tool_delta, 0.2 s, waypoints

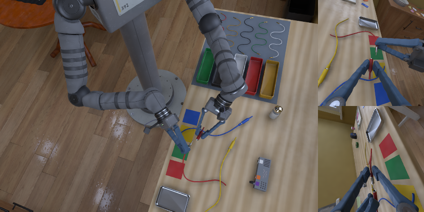R -10 980 232, 48 46 -75, -43 87 25, 8. L 61 982 299, -50 70 -51, -83 -21 53, 11. Camera 1057, -11 91 40, 99 12 0

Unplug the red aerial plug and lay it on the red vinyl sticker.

R513491502495492482492 L500472513517502499489
